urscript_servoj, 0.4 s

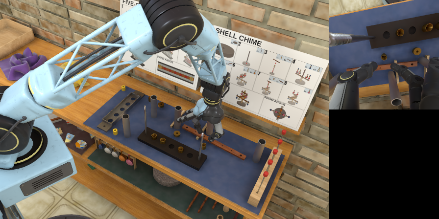R joints 29 53 29 103 -41 35 -76, 721 -91 102, -2 1 -100, -18 98 1, 34, tips 0 -30 176, 30 121 160, 0 28 178, -30 125 157. Torso joints 593. Camera 79 -702 1078, 42 58 -70, 82 -57 1
servoj([0.5122, 0.9235, 0.4976, 1.7996, -0.7119, 0.6157, -1.3328])
rq_move(197)
set_thumb([0.000, -0.030, 0.176])
set_index([0.030, 0.121, 0.160])
set_middle([0.000, 0.028, 0.178])
set_ring([-0.030, 0.125, 0.157])
set_torso([0.593])

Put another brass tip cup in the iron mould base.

servoj([0.4907, 0.9640, 0.4635, 1.8075, -0.7696, 0.5474, -1.3482])
set_index([0.030, 0.124, 0.157])
set_ring([-0.030, 0.124, 0.157])
